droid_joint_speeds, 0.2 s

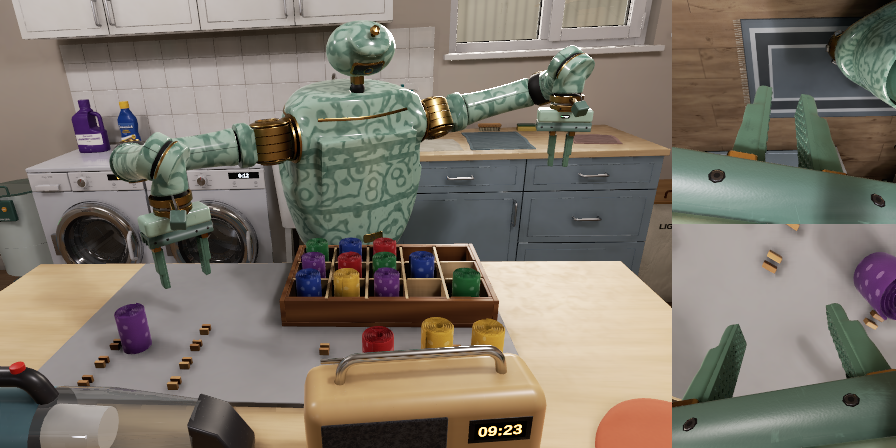R joints 105 91 -84 105 -131 125 -42, 393 -522 123, 0 1 -100, 22 -98 -1, 64. L joints 131 70 -100 112 153 -128 45, 433 340 213, 0 -1 -100, -69 -72 0, 20. Torso joints 277. Base. Camera 1189 -576 504, -85 38 -37, 42 91 -4

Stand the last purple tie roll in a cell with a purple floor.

[-0.13, -0.03, 0.07, -0.86, -0.10, -0.07, -0.82, 0.42, 0.00, 0.00, 0.00, 0.00, 0.00, 0.00, 0.00, 0.82, 0.000, 0.000, 0.000, 0.00]
